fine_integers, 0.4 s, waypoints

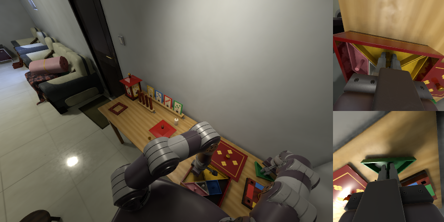R 514 -484 39, 0 0 -100, -60 -80 0, 11. L 328 -55 49, 0 0 -100, 95 -31 0, 18. Base. Camera 17 29 894, 65 27 -71, 38 -92 0
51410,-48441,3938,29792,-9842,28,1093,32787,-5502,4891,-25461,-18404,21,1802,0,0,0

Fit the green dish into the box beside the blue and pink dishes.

51523,-48461,4080,29777,-9838,22,7,32810,-5536,4867,-25450,-18401,22,2618,7,-4,2
